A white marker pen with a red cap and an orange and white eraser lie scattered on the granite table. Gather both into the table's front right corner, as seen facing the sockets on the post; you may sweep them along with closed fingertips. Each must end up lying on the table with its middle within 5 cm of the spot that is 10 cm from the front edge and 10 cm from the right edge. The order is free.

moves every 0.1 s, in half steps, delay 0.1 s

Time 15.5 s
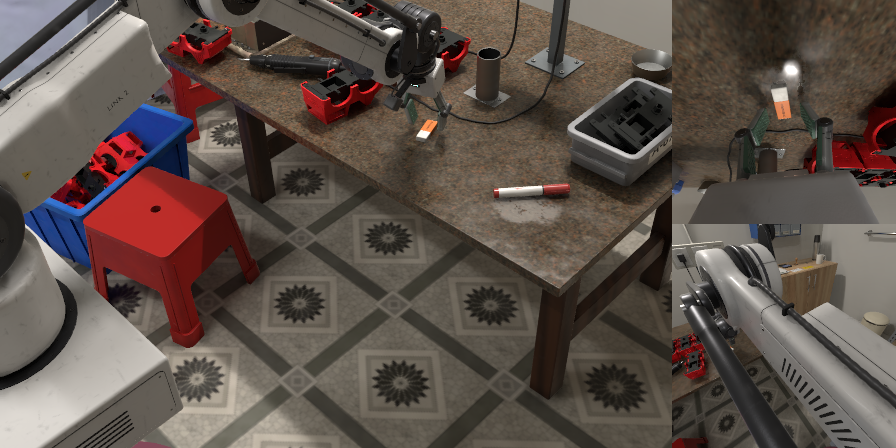C542 R528749595511597523411500545049e455621502

R500512500
hold
hold
R500500500500500500460
R500500500500500500460
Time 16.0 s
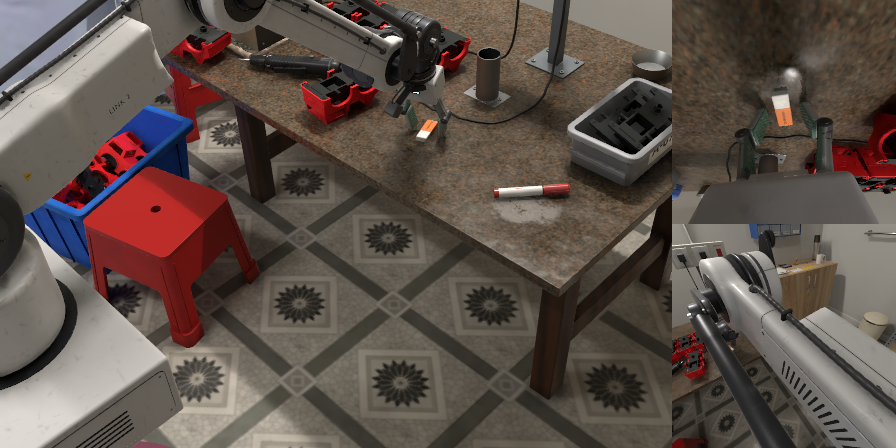C542 R528751595511597523411500545049e455623502

R500500500500500500460
R500500500500500500462
hold
hold
R500496500
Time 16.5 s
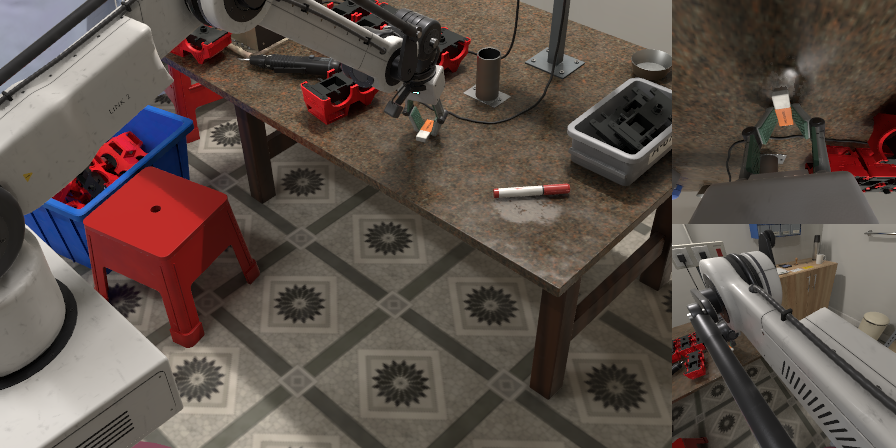C542 R528752595511597523411500545022e455623502

R500488500
R500474498
R502458496
R505454492
R509458487
